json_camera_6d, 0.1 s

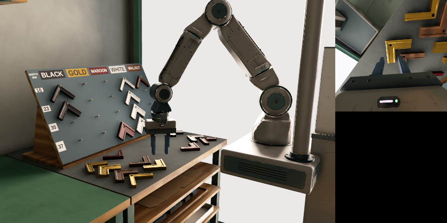R -29 150 1208, -2 98 20, -97 3 -23, 39. Camera 449, 1 -98 -20
{"arm": {"position": [-0.029, 0.150, 1.208], "rotation": [0.232, 0.200, -0.952, -0.973, 0.028, -0.231], "gripper": 0.039}}

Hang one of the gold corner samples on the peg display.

{"arm": {"position": [-0.026, 0.157, 1.209], "rotation": [0.212, 0.195, -0.958, -0.977, 0.029, -0.210], "gripper": 0.039}}
